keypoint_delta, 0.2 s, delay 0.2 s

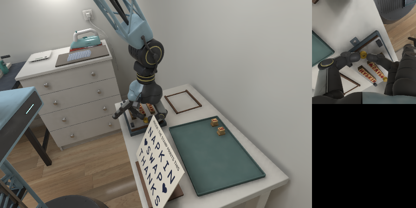R -95 460 572, -16 99 6, -93 -17 33, 15, tips 0 -22 158, 30 114 166, 0 16 159, -30 109 170. Base. Camera 502, -7 57 82, 99 12 0

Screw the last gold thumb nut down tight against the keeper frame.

R491503480491495535543497548t500506498i500491506m500493497r500500500 B500500500
